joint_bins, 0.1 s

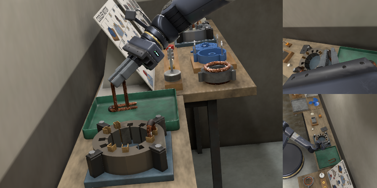R joints 11 47 68 -114 -61 -104, 686 57 154, 43 73 -53, 86 -50 1, 11. Torso joints 469. Camera 134 687 446, 56 -74 -37, -82 -56 -14

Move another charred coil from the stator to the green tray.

130 127 133 131 142 129 22 128
